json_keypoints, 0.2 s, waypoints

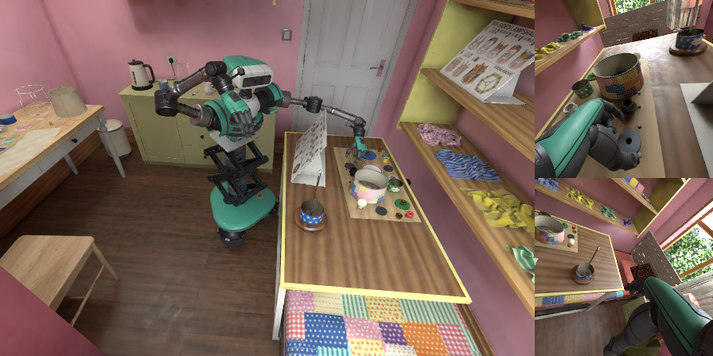R 449 -361 1226, 0 0 -100, 100 0 0, 96, tips 15 -12 123, 21 106 124, 4 106 125, -13 107 122, -28 104 102. L 654 311 843, -17 -33 -93, -90 44 1, 43, tips 15 -7 125, 15 -87 125, 6 -43 75, -10 -40 66, -21 -39 59. Base. Camera 1104 -941 1705, -51 58 -64, 73 68 3
{"right": {"points": [449.2, -361.1, 1346.0, 391.4, -361.3, 1225.9, 507.4, -361.2, 1226.1], "thumb": [15.0, -12.0, 123.1], "index": [21.1, 105.7, 124.2], "middle": [4.0, 106.3, 125.3], "ring": [-12.5, 106.7, 121.6], "little": [-28.2, 104.4, 102.2]}, "left": {"points": [673.8, 350.7, 954.6, 625.2, 324.9, 843.5, 682.0, 297.3, 842.9], "thumb": [15.2, -6.9, 124.6], "index": [15.1, -86.7, 125.2], "middle": [6.4, -43.4, 74.5], "ring": [-9.8, -40.1, 65.7], "little": [-21.5, -39.0, 59.3]}, "base": [0.0, 0.0, 0.000]}

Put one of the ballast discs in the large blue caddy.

{"right": {"points": [448.8, -361.4, 1346.2, 391.0, -361.6, 1226.1, 507.0, -361.5, 1226.2]}, "left": {"points": [676.8, 351.8, 938.2, 628.1, 328.0, 826.6, 684.5, 299.2, 826.1], "thumb": [15.0, -7.1, 124.2], "index": [15.1, -86.0, 125.3], "middle": [6.4, -43.4, 74.6], "ring": [-9.8, -40.5, 65.8], "little": [-21.2, -39.4, 59.4]}, "base": [0.0, 0.3, 0.000]}
